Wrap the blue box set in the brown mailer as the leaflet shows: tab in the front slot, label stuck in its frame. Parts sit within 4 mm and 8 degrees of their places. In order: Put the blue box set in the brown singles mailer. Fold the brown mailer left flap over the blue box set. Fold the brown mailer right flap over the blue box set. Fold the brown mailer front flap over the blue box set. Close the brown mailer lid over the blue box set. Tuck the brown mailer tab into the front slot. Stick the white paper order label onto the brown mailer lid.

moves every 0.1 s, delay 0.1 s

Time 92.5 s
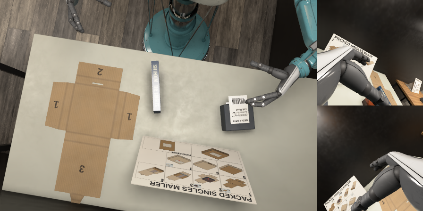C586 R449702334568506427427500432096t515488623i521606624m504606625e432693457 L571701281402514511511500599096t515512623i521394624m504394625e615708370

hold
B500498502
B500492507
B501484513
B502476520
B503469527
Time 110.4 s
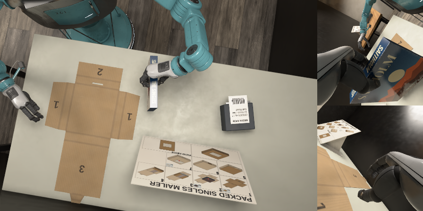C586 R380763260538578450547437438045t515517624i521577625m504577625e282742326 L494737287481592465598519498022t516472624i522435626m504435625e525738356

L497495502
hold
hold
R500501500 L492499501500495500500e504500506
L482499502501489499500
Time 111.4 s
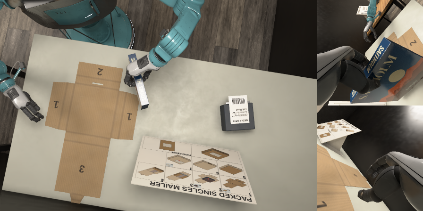C586 R380764260538578450547437438045t515517624i521577625m504577625e282742326 L480736289495593463595516528022t516472624i522435626m504435625e527738360

R500503500 L472499502501482499500
R499503500 L471499501501483499500
R500504500 L471499501501483500500
R500504500 L471499501500482500500
R500504500 L472499501500482499500
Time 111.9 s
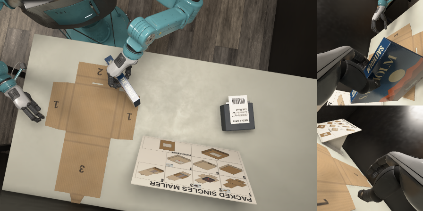C586 R380766260538578450547437438045t515517624i521577625m504577625e282743326 L464736289509593465579514560022t516472624i522435626m504435625e524735356

R499504500 L471499502501482499500t502473490m501510496
R500504500 L471499501501482499500i498519492
R500504500 L472499501501482499500
R500504500 L472498501501482499500e476482476
R499503500 L471498501500482499500e472481476
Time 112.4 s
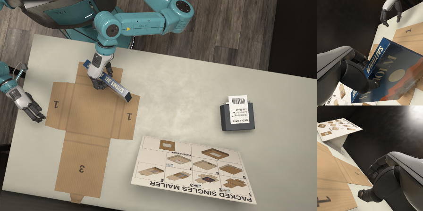C586 R380768260538578450547437438045t515517624i521577625m504577625e282744326 L451736289521594472558512581022t516472624i522436625m504435625e516729346

R499503500 L471499501500482499500e469480477
R499503499 L472499501501482499500e468476480
R500503499 L472500501501483499500e466474483
R500502500 L473504501500483499500e468474487
L476509501500485499500e472477491
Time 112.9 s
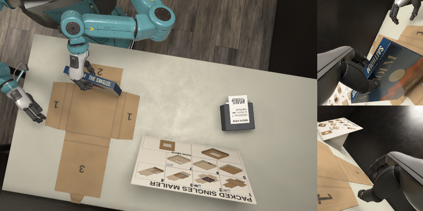C586 R380770260538578450547437438045t515517624i521577625m504577625e282745327 L437737290531593481529510595022t516472624i522436625m504435625e500718334

R500502500 L486515500500491500500e483486496
L495518500e496492501
L500512500
L500503501500500500500
hold
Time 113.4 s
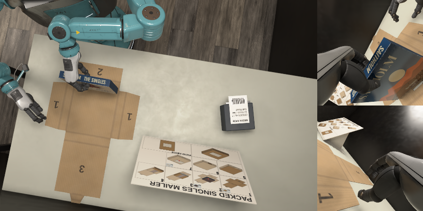C586 R380770260538578450547437438045t515517624i521577625m504577625e283745327 L432744290533593485518510598022t516472624i522436625m504435625e492711332

hold
L500502500501500500500e502498501
L500505499e499496501
L500506499501499500500e498495501
L499506499502499500500e499495501
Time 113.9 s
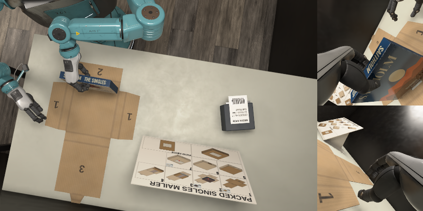C586 R380770260538578450547437438045t515517624i521577625m504577625e283745327 L432746290533593486518508598022t516472624i522436625m504435625e492710332

L498505493503499500500e495497499
L497503487504500499500
L497503482504500499500
R500501500 L497504480505500499500
L497504479505500500500
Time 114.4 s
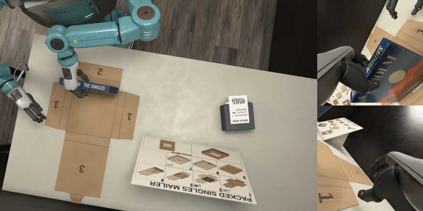C586 R380770260538578450547437438045t515517624i521577625m504577625e283745327 L430747283535594494517501599022t514472624i522436625m504434625e488709331

L497505479504500500500
L497505480503501499500
L497504481503501499500
L499503488t506475491i498520493m500513495
L500502495
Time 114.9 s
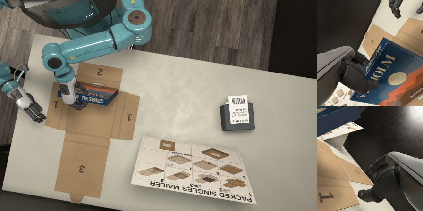C586 R380770260538578450547437438045t515517624i521577625m504577625e283745327 L429749274536593502516492598022t513471623i522435625m504432626e482711328

hold
hold
Lt507496499i501500500m500501500
Lt509524501i501500500m500501500
Lt508525503i500501500m500501500
Lt507528501
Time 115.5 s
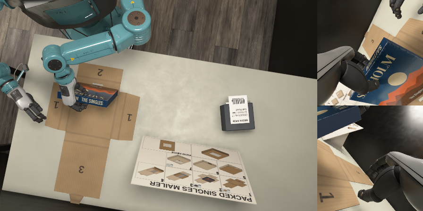C586 R380770260538578450547437438045t515517624i521577625m504577625e283745327 L429749274536593501517493598034t519482625i522434626m504432626e482711328

L500501501t507523498
L500501500500500500500t508522496
Lt508519494
Lt509517492
Lt509512494
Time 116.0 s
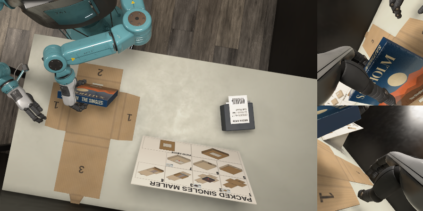C586 R380770260538578450547437438045t515517624i521577625m504577625e283745327 L429750274535594500517493598070t531518621i522434626m504432627e482711328

hold
Lt508503497
Lt510505495
Lt512497499i499506500m500506499
Lt512496498i499514495m500514494
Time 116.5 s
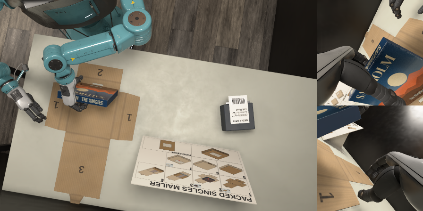C586 R380770260538578450547437438045t515517624i521577625m504577625e283745327 L429750274535594500517493598078t543526615i522434626m504432627e482711328

Lt512495498i500514495m500514494
Lt511497497i499514494m501513493
Li499513493m501512492
Lt508499497i499511494m501512492
Lt509499496i499507495m500508493
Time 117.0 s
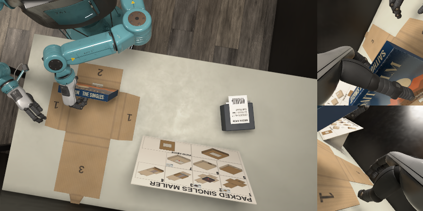C586 R380770260538578450547437438045t515517624i521577625m504577625e283745327 L429750274535594500517493598051t562521611i521456617m505454616e482711328

Lt510499495i499504496m500504495
Lt511498494i500502497
Lt511498494i500501498
Lt510498493i500501498
Lt510498493i500501497
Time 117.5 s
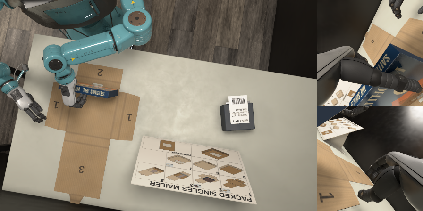C586 R380770260538578450547437438045t515517624i521577625m504577625e283745327 L429750274535594500517493598042t579518602i520462612m505460610e482711328

Lt510497492
Lt509494494i500501499
L499502494500500501500t509491495i500501500
L498503488499501502500t506487499i500501501
L498505485499501503500t504490500i499502501
